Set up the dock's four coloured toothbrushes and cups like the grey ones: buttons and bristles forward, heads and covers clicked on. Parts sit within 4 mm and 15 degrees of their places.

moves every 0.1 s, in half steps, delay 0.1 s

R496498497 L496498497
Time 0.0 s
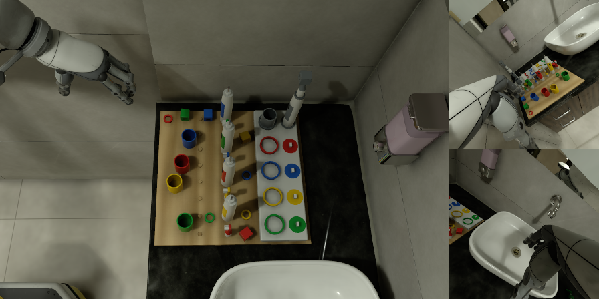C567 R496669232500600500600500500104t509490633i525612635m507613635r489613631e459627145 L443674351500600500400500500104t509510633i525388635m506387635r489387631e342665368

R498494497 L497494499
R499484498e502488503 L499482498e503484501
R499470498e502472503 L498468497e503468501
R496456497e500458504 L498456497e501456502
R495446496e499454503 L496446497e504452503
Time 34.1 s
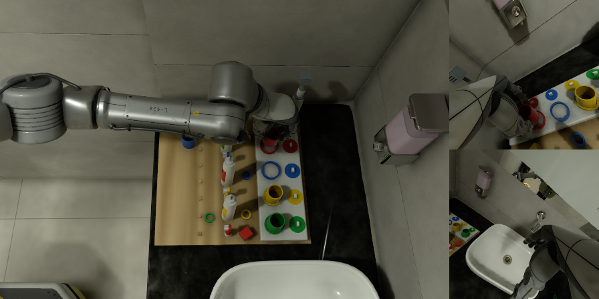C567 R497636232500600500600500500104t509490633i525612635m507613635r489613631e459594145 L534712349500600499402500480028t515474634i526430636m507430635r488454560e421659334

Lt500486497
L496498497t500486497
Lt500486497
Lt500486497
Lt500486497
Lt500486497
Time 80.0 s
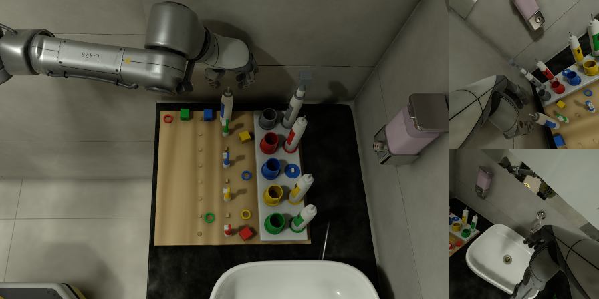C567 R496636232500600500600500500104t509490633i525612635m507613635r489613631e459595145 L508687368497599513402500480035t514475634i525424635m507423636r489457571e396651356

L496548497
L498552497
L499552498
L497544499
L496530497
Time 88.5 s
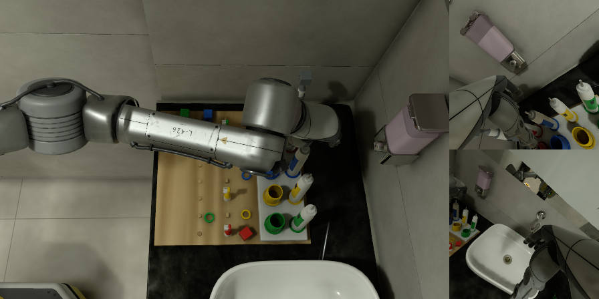C567 R496636232500600500600500500104t509490633i525612635m507613635r489613631e459594145 L547687333499599513402501482065t510504635i519392636m507452595r489457571e435649326

Lm500501493
hold
Lt500501500
hold
hold
hold
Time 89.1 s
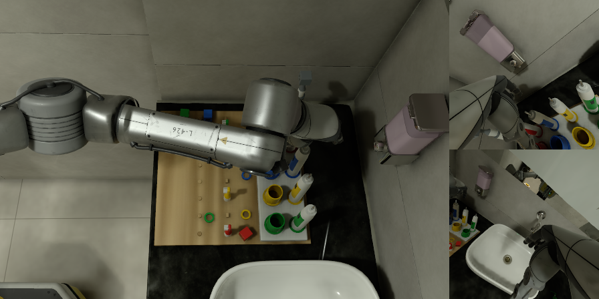C567 R496636232500600500600500500104t509490633i525612635m507613635r489613631e459594145 L547687333499599513402501482074t509510633i516388634m507453581r489457571e435649326

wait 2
L488496502t501496501i500508502
L473494506500498500500t501492501i500511502
L458494512497492499500t502490501i500513501
L451494516497488499500t502490500i500511499e470512528
L442496519497484499500t502491500i500510496e464514534
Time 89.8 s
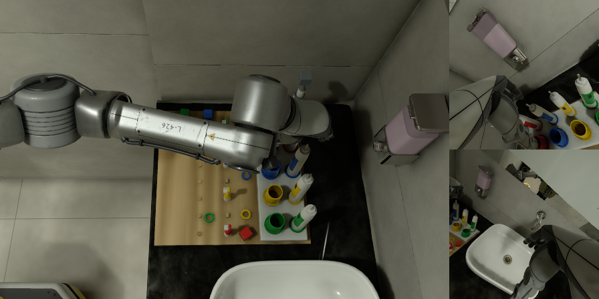C567 R496636232500600500600500500104t509490633i525612635m507613635r489613631e459594145 L542687334499599511402501479058t510501634i516401636m507453581r489457571e431651330

L435496523497480499500t502491497i500510493
L430502523496478500500t502490494i500510491
L430506526497478502500t503490491i500510492
L431516527498478501500t502490491i500510495
L436524529498478501500t502490494i501508498
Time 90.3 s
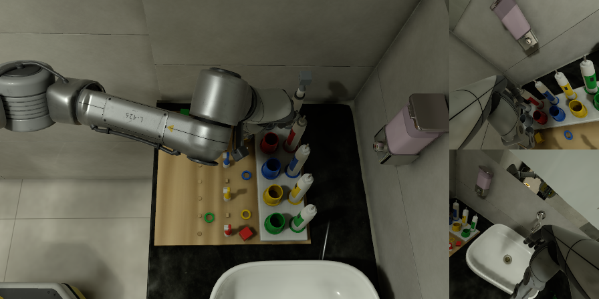C567 R496636232500600500600500500104t509490633i525612635m507613635r489613631e459594145 L525688341498600509408501462033t513485627i517418625m507453581r489457571e418657339

L439534530497480499500t502491497i501502499
L443538530497480499500i500503500
L443542530497478499500t500499501i500501500
L444540527497478499500t498504503i500506499m500500499r500500499
L442542528497478499500t499506500i500501500r500499500
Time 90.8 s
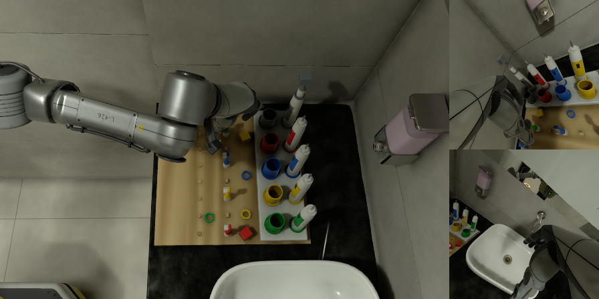C567 R496636232500600500600500500104t509490633i525612635m507613635r489613631e459594145 L510698349498600506417501445021t515476623i517425624m507453581r489457571e404664343

L441540526497478499500t500501498r500500501
L441540526497478499500r500500501
L441538526497480499500t501496499m500500501e457518506
L441538526499480498500t500498500i500501500e456518504
L441538526499478498500t500493499i501507498m500500499r500500498e457518501
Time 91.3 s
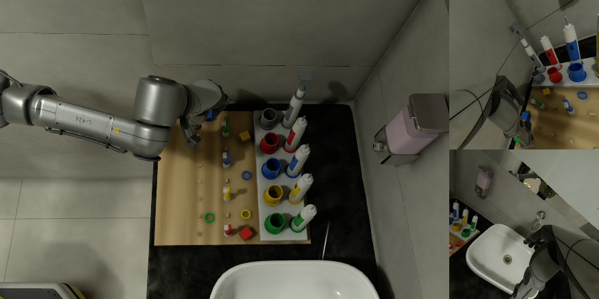C567 R496636232500600500600500500104t509490633i525612635m507613635r489613631e459595145 L496708356498600502429500430022t515477622i517426624m507453580r489457572e391671345

L440538524499478498500t500499500i500499500m500499500r500500499
L440538524499478498500t500499500i500499500m500499500
L442536523499480498500t500500501i499496501m500500501r500500501
L445534524499480498500
L452528520500484500500t500499500i500499500
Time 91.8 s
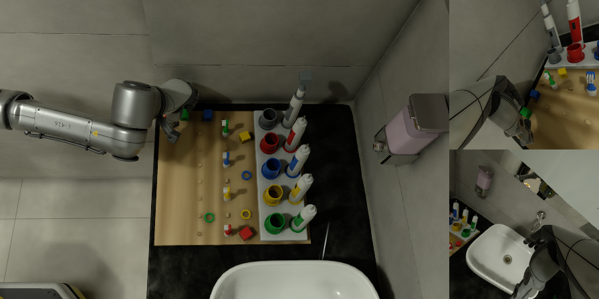C567 R496636232500600500600500500104t509490633i525612635m507613635r489613631e459595145 L481718363500600501443501418019t516474622i517426623m507453580r489457571e378676345

L459524516500486500500
L470518512500490500500
L477514508500494500500
L488504502500496500500
L493500499
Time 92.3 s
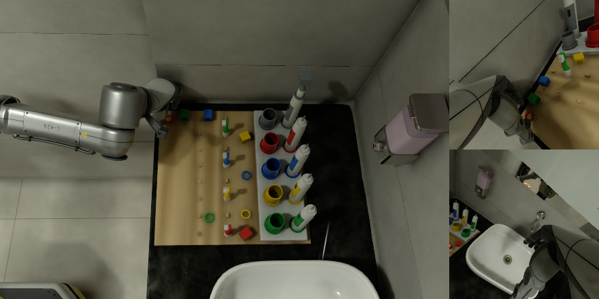C567 R496636232500600500600500500104t509490633i525612635m507613635r489613631e459595145 L473724367500600500451500413018t516474622i517425623m507453580r489457571e371679344

hold
hold
L499506498
L497516499
L496522497
L496520497
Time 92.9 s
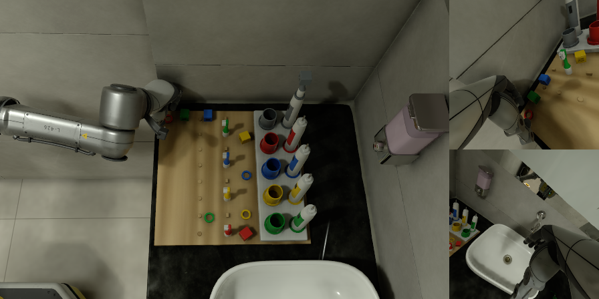C567 R496636232500600500600500500104t509490633i525612635m507613635r489613631e459595145 L473726367500600500452500412018t516474622i517425623m507453580r489457571e370680343

L498514497
L499508498
L499504498
hold
hold
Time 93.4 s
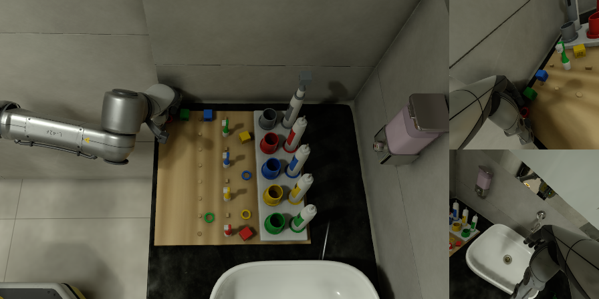C567 R496636232500600500600500500104t509490633i525612635m507613635r489613631e459595145 L472730367500600500452500412018t516474622i518425623m507453580r489457571e370681342

Lt500497500i500503500
Lt501495500i500504500
hold
Lt501495500i501504501
Lt501495500i501504501
Lt501495500i501504500
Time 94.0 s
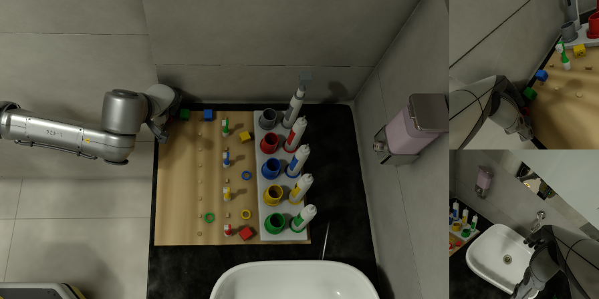C567 R496636232500600500600500500104t509490633i525612635m507613635r489613631e459595145 L473730367500600500452500412011t517469622i518429623m507453580r489457571e370681342

Lt501495500i500505500
Lt500499500i500501500
Lt500497499i500504499m500500498r500500498
Lt500496498i500504498m500500496r500500497
L497496499t500495498i500506498r500500497
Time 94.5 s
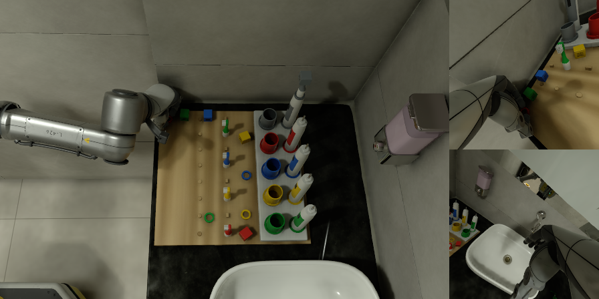C567 R496636231500600500600500500104t509490633i525612635m507613635r489613631e459595145 L473730367500600500452500412007t517465622i518432624m507453580r489457571e370681342

L497488499t500495499m500500497r500500497e504492507
L497480499t500495499i501505499m500500497r500500497
L498476497t500495499m500500497r500500497
L503470494500502500500
L513460490500506500500t500496498m500500497r500499497
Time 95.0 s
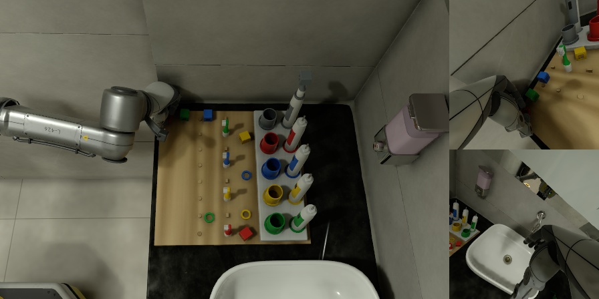C567 R496636232500600500600500500104t509490633i525612635m507613635r489613631e459595145 L472727367500600500452500412005t517464622i518433624m507453574r489456566e370680343

L530450481500512500500
L554440470500520500500
L573438459500528500500
L584442453500532500500e575472506
L589446450499532498500e579470502
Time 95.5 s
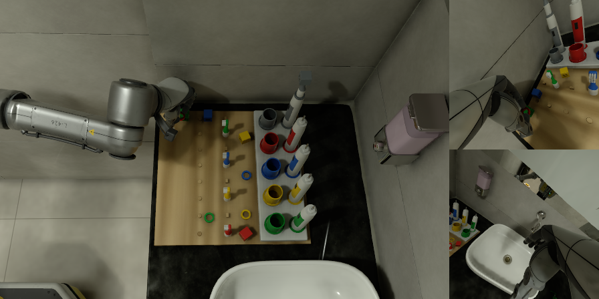C567 R496636232500600500600500500104t509490633i525612635m507613635r489613631e459595145 L483715361500600500440500420005t517464622i519433624m507453571r489455563e379676345

L592446451499532498500
L592448448499532498500
L592448451499532498500
L593448453499532498500
L592446455499532498500
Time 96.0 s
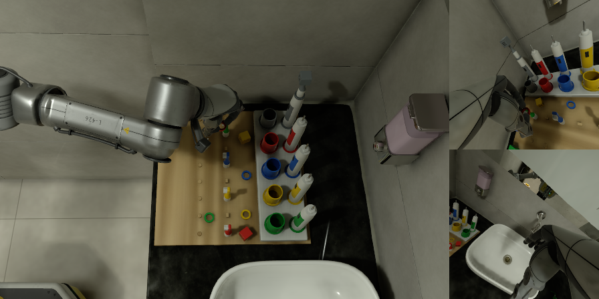C567 R496636232500600500600500500104t509490633i525612635m507613635r489613631e459595145 L507703349500600500420500440005t517464622i519433624m507453571r489455563e399668344

L592442464501532497500
L593438473501532497500
L594438491499530498500
L591444511499530498500t500496499m500499499r500499500
L578454525501526497500
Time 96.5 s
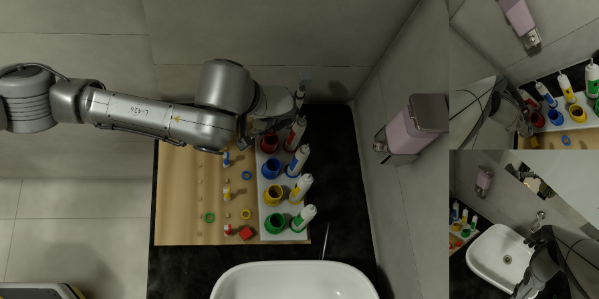C567 R496636232500600500600500500104t509490633i525612635m507613635r489613631e459594145 L532689342500600500406499465005t517464622i519433624m507453571r489455563e421655338

L561470532501520497500
L540488526501514497500
L519506514
L506514506
hold
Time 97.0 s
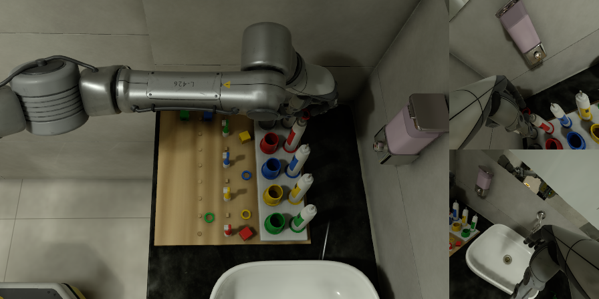C567 R497636232500600500600500500104t509490633i525612635m507613635r489613631e459594145 L547683348500600499402500481005t517464622i519433624m507452570r489455563e434643331

Lt499496499
hold
hold
L496504497
L496512497
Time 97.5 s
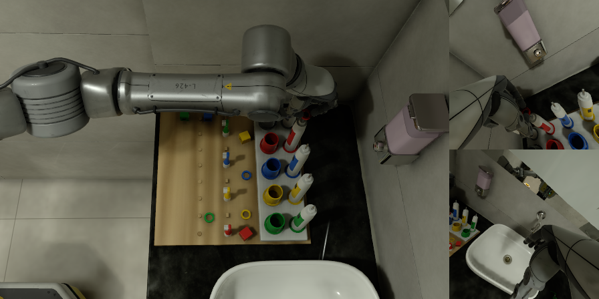C567 R496636232500600500600500500104t509490633i525612635m507613635r489613631e459594145 L547685348501600500402500480005t517464622i519433624m507452570r489455563e434643330

L496522497
L496526497t499496499
L496524497t499496499
L496518497t499496499
L496512497t499496499
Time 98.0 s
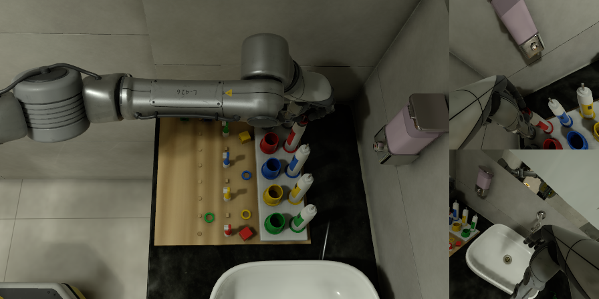C567 R496636232500600500600500500104t509490633i525612635m507613635r489613631e459594145 L547690349500600500402500480005t517464622i519433624m507452570r489455563e435645329

L496508497t499496499
Lt499496499
Lt499496499
Lt499496498
Lt499496498
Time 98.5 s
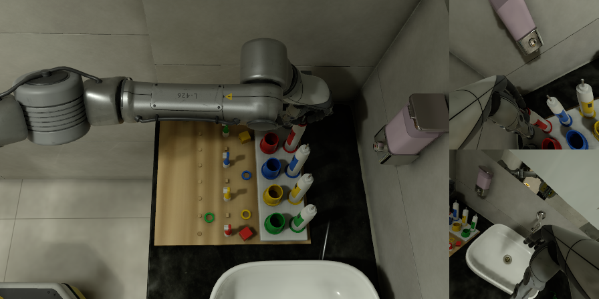C567 R496636232500600500600500500104t509490633i525612635m507613635r489613631e459594145 L547693349501600500402501480005t517464623i519433624m507452570r489455563e435646329

Lt499497499i500503499
Lt500499500i500501500
Lt500500501i500499500
Lt500501500
Li500498500
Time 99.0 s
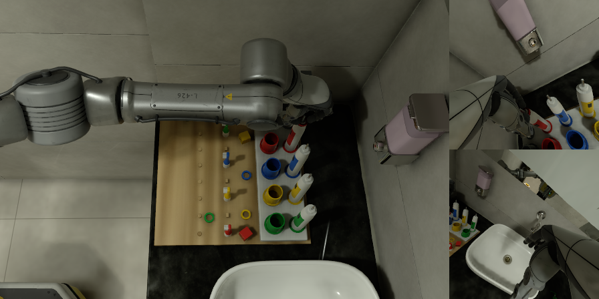C567 R496636232500600500600500500104t509490633i525612635m507613635r489613631e459594145 L547693349501600500402501480006t517464623i518433624m507452570r489455563e435646329

Lt500503500i500498500m500500501r500500501
Lt499506500i499495500m500501505r500501504
Lt499508500i499493500m500500506r500501505
Li499495500m500500506r500501505
Lm500500505r500501504
